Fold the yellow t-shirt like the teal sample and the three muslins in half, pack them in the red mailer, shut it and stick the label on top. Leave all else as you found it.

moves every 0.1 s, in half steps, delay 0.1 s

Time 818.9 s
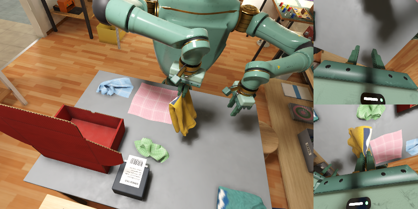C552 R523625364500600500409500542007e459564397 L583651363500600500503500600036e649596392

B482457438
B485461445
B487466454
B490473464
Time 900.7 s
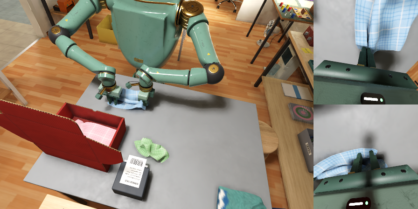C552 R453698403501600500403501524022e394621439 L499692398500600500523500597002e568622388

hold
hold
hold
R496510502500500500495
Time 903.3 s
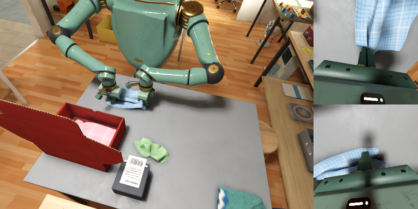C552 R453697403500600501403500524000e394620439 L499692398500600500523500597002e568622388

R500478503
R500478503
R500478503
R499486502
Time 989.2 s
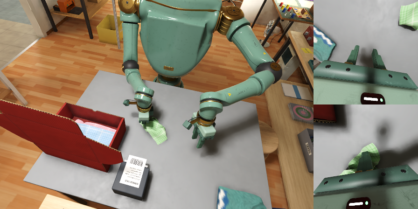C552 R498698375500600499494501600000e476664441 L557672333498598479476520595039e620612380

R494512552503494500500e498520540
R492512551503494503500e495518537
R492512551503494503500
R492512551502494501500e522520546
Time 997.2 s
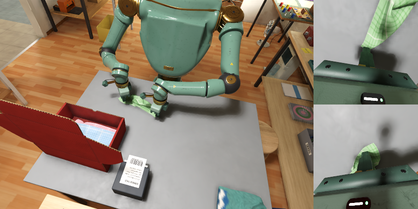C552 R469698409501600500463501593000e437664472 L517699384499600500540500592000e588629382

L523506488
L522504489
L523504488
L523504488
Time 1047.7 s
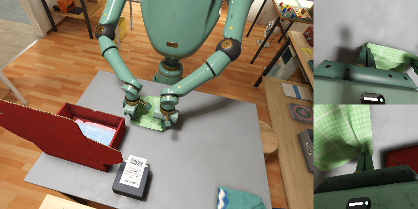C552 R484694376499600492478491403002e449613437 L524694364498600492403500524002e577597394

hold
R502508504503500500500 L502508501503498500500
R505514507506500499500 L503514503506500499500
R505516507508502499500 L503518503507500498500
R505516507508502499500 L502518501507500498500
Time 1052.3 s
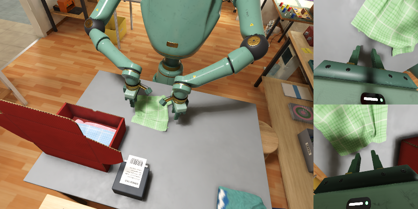C552 R484683394500600500477500403032e436611445 L538684377500600499487501599032e597589387

R497494516 L506494515501536498500
R499494514 L507494516501536498500
R499494514 L507494516500536500500
R499494514 L507494514500532500497
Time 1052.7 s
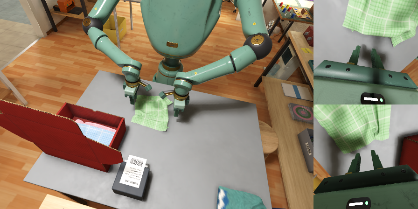C552 R484681397500600500477500403032e433610447 L540682381500600500515500599032e599587387

R500496510 L504496508500520500500
R500500503 L502500504
hold
hold
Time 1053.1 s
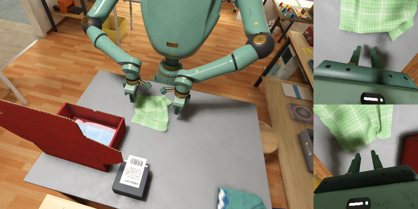C552 R484680398501600500477500403032e433610447 L540681382500600500524500597029e600587387

hold
R505514488500500500509 L495512525500500500493
R511528478500500500519 L491522549500500500485
R514532473 L487526560
R514532473500500500511 L487526560500500500494e482510503
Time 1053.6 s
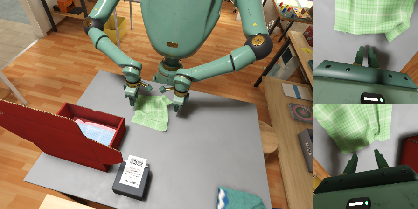C552 R485684395500600500477501403051e437612445 L539684388500600500524500597014e598590388

R513532475 L487526560
R513532475499500502510 L487524560500500500493
R514530473 L489524561
R513530475 L490526556
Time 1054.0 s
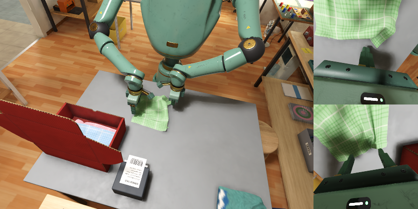C552 R488691389500600501478501403072e445614441 L536689401500600500524500597000e593594390

R507526485 L492526538
R504522495 L496524517
R500520500 L498524509
R500518500 L498524506
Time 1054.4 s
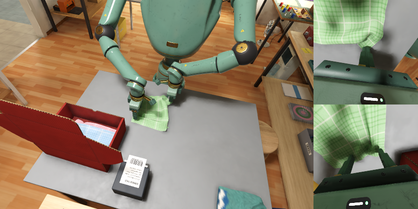C552 R489695386500600500477500403072e449615440 L535694408500600500524500597000e591599392

R500518500 L499524504
R500518500 L499522504
R500512500 L499516504
R500510500500500500507
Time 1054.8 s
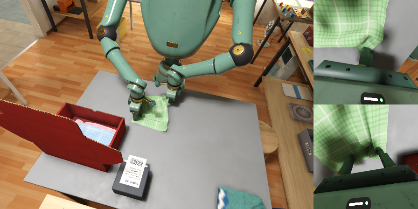C552 R489698386500600500477500403072e450616440 L535698409500600500524500597000e590601394

R500510497
R501510496500502500506
R501510493
R499510492500500500507
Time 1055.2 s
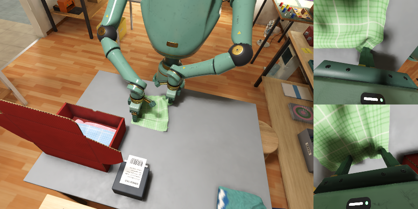C552 R489698385500600500477500403085e451616439 L535698409500600500524500597000e590601394

R498510493
R498510493500500500506
R498510493
R498510493500500500507
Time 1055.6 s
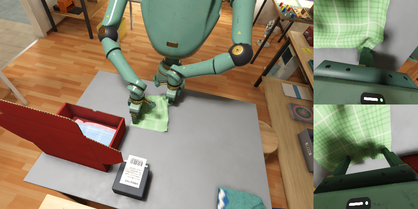C552 R489698384500600500477500403097e452616438 L535698409500600500524500597000e590601394

R498510493
R498510493500500500506
R498510493
R499510494
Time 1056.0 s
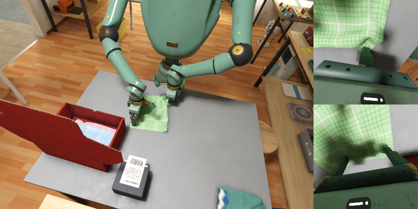C552 R489698382500600500477500403110e453615438 L535698409500600500524500597000e590601394

L506506505
L512506510
L515506513
L515506513
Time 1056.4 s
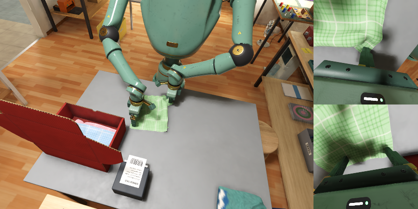C552 R489698382500600500477500403110e453615437 L536698411500600500524500597000e592602394

L517506511
L518506512
L517506511
L517506511
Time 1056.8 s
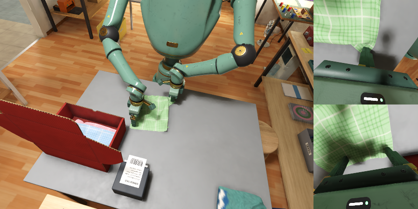C552 R489698382500600500477500403110e453615437 L539698413500600500524500597000e594602394

L518506512
L518506512
L515506513
L515506513
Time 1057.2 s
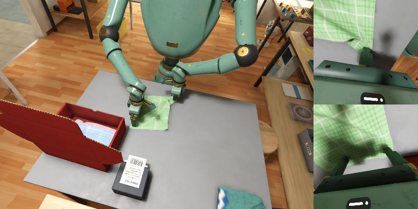C552 R489698382500600500477500403110e453615437 L542698416500600500524500597000e597602394

hold
L506506502
hold
hold
hold
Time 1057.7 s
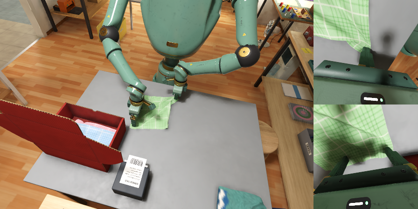C552 R489698382500600500477500403110e453615437 L544698417500600500524500597000e598602394

L503498497
L501490493
L498486490
L496484489
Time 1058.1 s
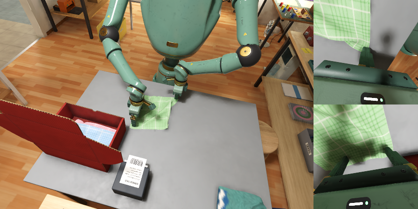C552 R489698382500600500477500403110e453615437 L544696416500600500524500597000e598601393

L491488480
L484496469
L478498464
L478498464e482482490
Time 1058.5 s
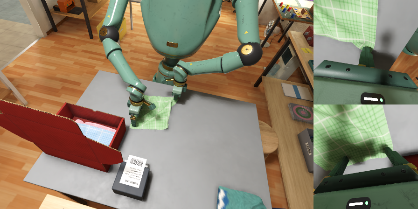C552 R489698382500600500477500403110e453615437 L541694411500600500524500597000e597598392

L485506477e487488494
L494514492
L494518498
L494518498
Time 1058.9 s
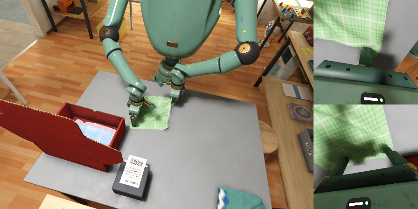C552 R489698382500600500477500403110e454615437 L539696408500600500524500597000e594599392

L494518498
L496518499
hold
L500506500
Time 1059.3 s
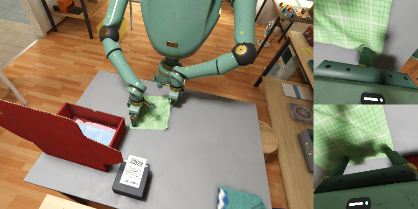C552 R489698382500600500477500403110e454615437 L538698407500600500524500597000e593600393

L505506497
L511506496
L515506494
L518506494
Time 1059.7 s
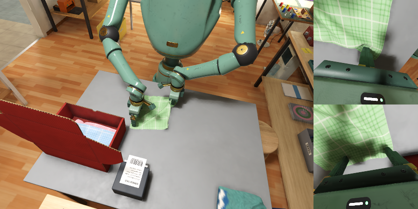C552 R489698382500600500477500403110e454615437 L539698407500600500524500597000e595600393

L518506494
L518506494
L516506493
L516506493
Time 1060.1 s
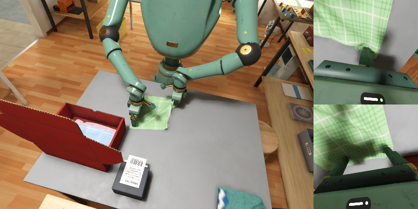C552 R489698382500600500477500403110e454615437 L543698406500600500524500597000e598599392

L518506494
L517506496
L511506496
L505506497
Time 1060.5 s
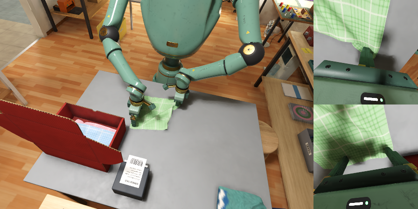C552 R489698382500600500477500403110e454615437 L545698405500600500524500597000e600599392

hold
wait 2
L501494496498500499510
L501482493
L499476492
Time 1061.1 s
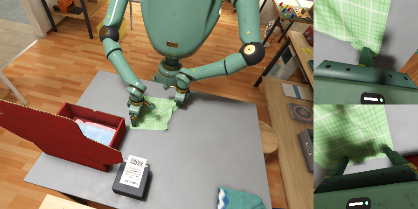C552 R489698381500600500477500403110e454615437 L546697404500600499524501597010e600597391

R497510500 L498476493500500500504
R489510504 L490482490
R478510508500502500500 L483490489500498500503
R473510511 L479492488
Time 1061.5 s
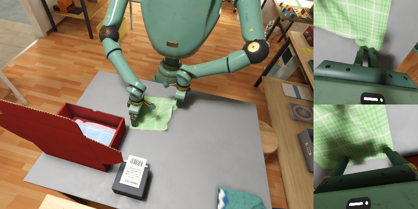C552 R488698382500600500477500403110e452615438 L544692402500600499524501597017e600595390

R471510513500502500500 L479492488500500500504
R473510514 L480492486
R474510512502502501500 L480492486500500500504
R473510511 L479492488
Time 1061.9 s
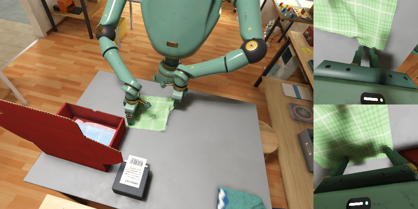C552 R483698384501600500476500403110e447615441 L540690400500600499523501597025e597593389

R471510513500502500500 L480492489502500501504
R471510513 L480492486
R471510513502502501500 L480492486500500500503
R471510513500502503500 L479492488
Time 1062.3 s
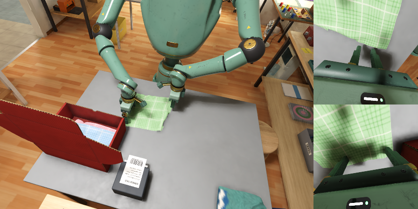C552 R478698386501600500475500403110e443615443 L536688397500600500523500597032e594592389

R471510513 L479492488500500500504
R471510513500502500500 L480492486
R474510512 L482494488500500500504
R473510514500502503500 L480494489
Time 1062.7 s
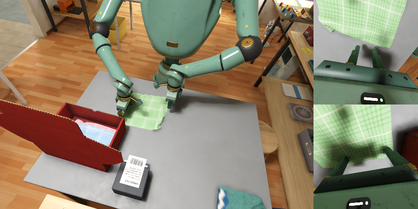C552 R473698388501600500473500404110e439614446 L532685394500600500523500597040e591591388

R474510512500502503500 L480492489
R481510508 L488496493
R491510505500500500500
hold
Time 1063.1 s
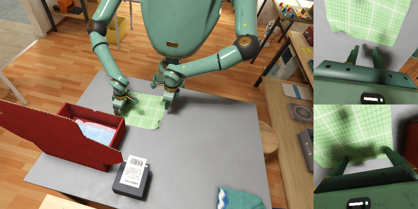C552 R469698390500600500472500404110e437614447 L529684392500600500523500597040e589590388

hold
hold
R499500504500500500490 L486510499
R501490506500498500490 L474518497
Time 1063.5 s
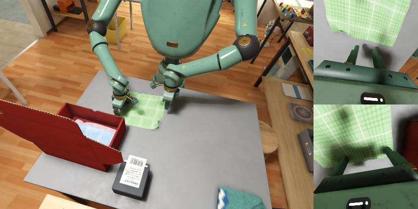C552 R469698390501600500472500404110e437614448 L528685392500600500523501597040e588591389

R503482505499498502490 L468522497
R505480507499498502500 L470522499e465506508
R511488512500496500500 L476520498
R513496519503496500460 L480520499
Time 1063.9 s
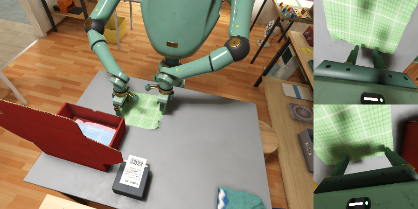C552 R470694392500600499474499403100e434613449 L521689392500600500523500597040e581594391

R517502524503498500460 L482520500500500500500
R517502524500498500460 L480520499
R515502523500496500480 L480520499
R515504520500496500500 L482520500
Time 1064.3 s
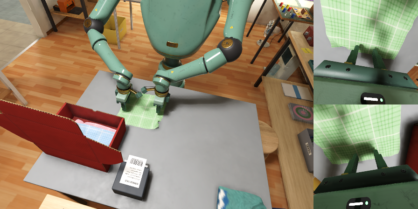C552 R474694397500600500476500403040e433613451 L517693392500600500523500597040e576597394

R510510513 L490518500
R506516505 L496518499
R503518500 L498518499
R500518500 L500518500
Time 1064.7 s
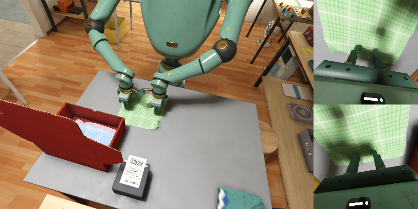C552 R475696398500600500477500403040e434615451 L516696391500600500523500597040e574600396

R500520500 L499518502
R502518501 L499516502
R502512501 L500510500
hold
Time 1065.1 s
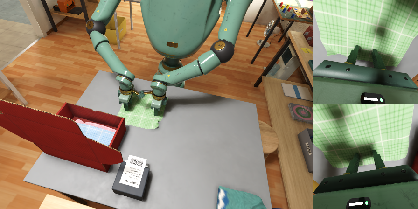C552 R475698398500600500477500403040e435615451 L515698391500600500524500597040e573602397

hold
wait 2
R500510500500500500496 L500506500500500500496
hold
hold
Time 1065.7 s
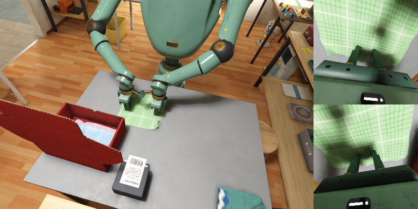C552 R475698398500600500477500403036e435615451 L516698392500600500524500597036e573602397

hold
R500510503500500500496 L500506497500500500496
hold
hold
hold
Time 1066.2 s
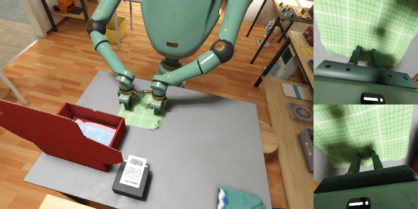C552 R475698398500600500477500403032e435615451 L515698392500600500524500597032e573602398

R499510502500500500495 L501506498497500500496
hold
hold
hold
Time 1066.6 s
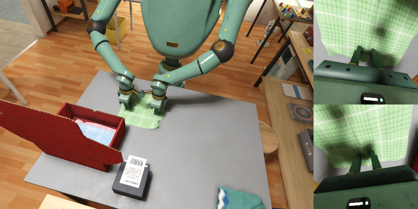C552 R475698398501600500477500403028e435615451 L515698392500600499524501597028e573602397

R499510502500500500496 L501506498500500500495
hold
hold
hold
R499510502500500500496 L501506498500498500497
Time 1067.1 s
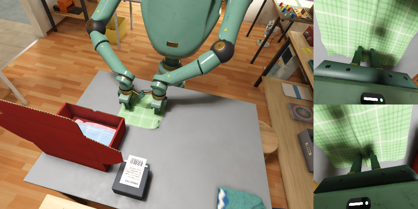C552 R475698398501600500477500403024e435615451 L515698392500600500524500597023e573602397

hold
L500506497500500500500
hold
hold
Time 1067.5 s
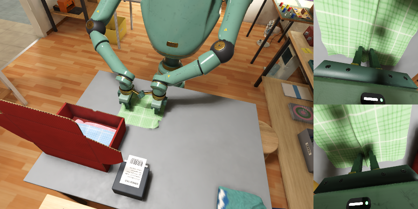C552 R475698398501600500477500403020e435615451 L515698392500600500524500597020e573602397

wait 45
R499510502502500501495 L500506500500500500495
hold
hold
hold
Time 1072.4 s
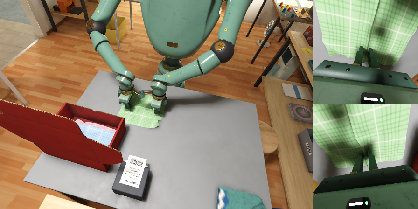C552 R475698398500600500477500403016e435615451 L515698392500600500524500597015e573602397

R499510502500500500496 L500506497500500500496
hold
hold
hold
R499510502500500500497 L500506500499500502497
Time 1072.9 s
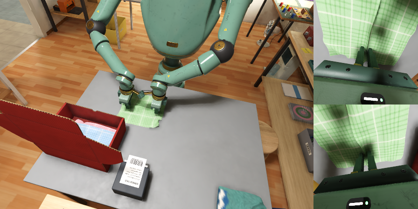C552 R475698398501600500477500403012e435615451 L515698392500600500524500597011e573602398

hold
hold
hold
R499510502500500500497 L501506498500500500497
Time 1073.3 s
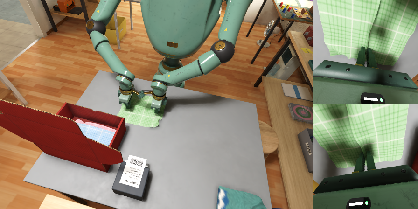C552 R475698398501600500477500403009e435615451 L515698392500600500524500597007e573602397

hold
R499510502502500501505 L501506498500500500505
hold
R499510502500500500495 L501506498498500499495
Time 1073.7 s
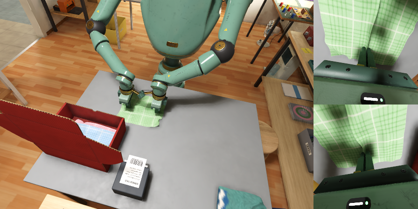C552 R475698398500600500477500403004e435615451 L515698391500600500524500597004e573602397

hold
hold
hold
hold
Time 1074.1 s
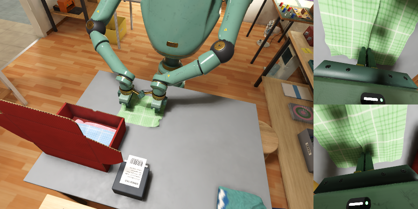C552 R475698398501600500477500403002e435615451 L515698391500600499524501597004e573602397

hold
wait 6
R499498502 L500494500
R500486503 L501482498
R500476500 L501474498
